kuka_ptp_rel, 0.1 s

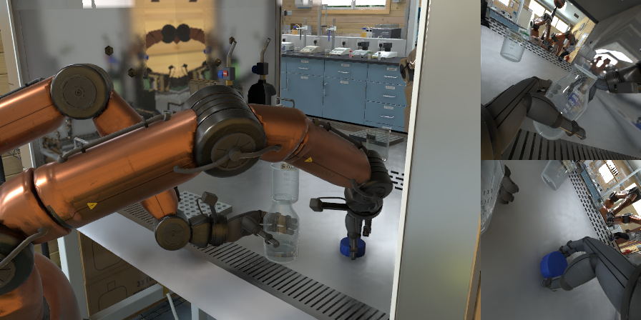R joints 24 53 3 61 17 38 -69, 640 -333 13, 1 1 -100, 86 51 1, 48, tips 13 6 105, 20 66 106, 5 67 105, -8 34 56. L joints -42 72 -11 100 6 -62 77, 526 -245 53, 32 -93 -16, -94 -33 0, 81, tips 13 10 104, 18 -88 104, 3 -89 105, -11 -89 102. Torso joints 149. Camera -122 -777 475, 67 67 -31, 70 -71 -1

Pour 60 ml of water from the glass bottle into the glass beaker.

R: GRIP(29.5)
R: SET_thumb({thumb_x 0.5, thumb_y 5.9, thumb_z -0.6})
R: SET_index({index_x -0.5, index_y -2.9, index_z -0.1})
R: SET_middle({middle_x 0.0, middle_y -2.9, middle_z -0.7})
R: SET_ring({ring_x 0.0, ring_y 0.0, ring_z -1.0})
